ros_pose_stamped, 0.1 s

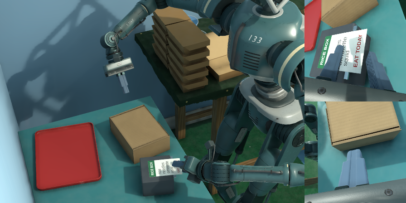R 437 -314 135, 2 60 -80, 100 -2 1, 0. L 437 115 90, 21 -82 -53, -65 28 -70, 38. Base. Camera 1029 1114 1349, -34 -69 -64, -88 47 -4
right_pose: {position: {x: 0.4366, y: -0.3144, z: 0.1355}, orientation: {x: -0.677, y: -0.664, z: -0.229, w: 0.221}}
right_gripper: {position: 0.0000}
left_pose: {position: {x: 0.4373, y: 0.1147, z: 0.0898}, orientation: {x: 0.359, y: -0.797, z: 0.478, w: 0.083}}
left_gripper: {position: 0.0380}
base: {forward: 0.0000, left: 0.0000, turn_left: 0.000}

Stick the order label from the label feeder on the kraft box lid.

right_pose: {position: {x: 0.4366, y: -0.3145, z: 0.1354}, orientation: {x: -0.676, y: -0.664, z: -0.230, w: 0.221}}
left_pose: {position: {x: 0.4410, y: 0.1041, z: 0.0853}, orientation: {x: 0.361, y: -0.796, z: 0.480, w: 0.078}}
left_gripper: {position: 0.0301}
base: {forward: 0.0001, left: 0.0000, turn_left: 0.000}
